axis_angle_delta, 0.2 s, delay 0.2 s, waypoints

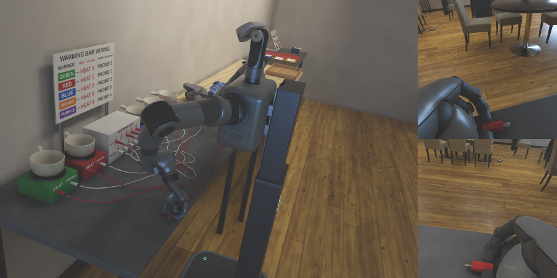R 208 -539 -1, -1 -50 -87, -97 22 -11, 0, tips 17 33 107, 25 55 108, 6 44 72, -13 40 64. L 182 368 -1, 6 49 -87, 99 6 10, 1, tips 17 -33 107, 25 -56 108, 6 -44 73, -13 -39 64. Base. Camera -207 1378 827, 25 -88 -41, -93 -33 13

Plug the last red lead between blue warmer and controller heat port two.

right position: 0.2 -0.1 0.2; rotation: -0.93 -0.38 0.00 1.2; gripper: 0.1; thumb: 0.1 0.8 -0.3; index: -0.1 -0.6 -0.3; middle: 0.0 0.0 -0.3; ring: 0.0 0.0 -0.3
left position: 0.3 0.1 0.1; rotation: 0.87 -0.48 0.11 1.9; gripper: 0.0; thumb: 0.1 -0.7 -0.3; index: 0.0 0.6 -0.3; middle: 0.0 0.0 -0.3; ring: 0.0 0.0 -0.2
base: 0.0 0.0 0.0
